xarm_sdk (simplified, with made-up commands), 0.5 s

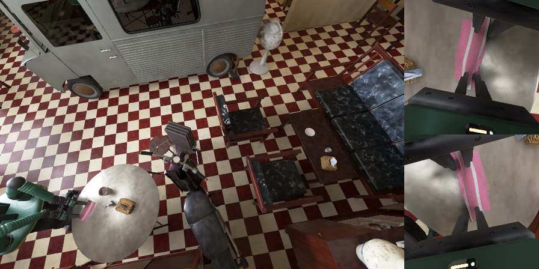R 457 22 631, 48 -12 -87, 84 -22 50, 20. L 489 139 632, 48 -12 -87, -84 22 -50, 20. Base. Camera 1788 309 2235, -9 39 -92, 99 8 -6
right.set_servo_cartesian([457.3, 22.2, 630.6, 150.1, -0.1, 75.5])
right.set_gripper_position(157)
left.set_servo_cartesian([488.7, 139.4, 631.9, -150.3, 0.5, -104.3])
left.set_gripper_position(158)
base.move(0.0, 0.0, 0.0)

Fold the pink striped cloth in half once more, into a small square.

right.set_servo_cartesian([425.7, -25.8, 669.6, 153.5, -2.5, 65.4])
left.set_servo_cartesian([472.1, 125.4, 662.2, -152.9, -2.2, -93.0])
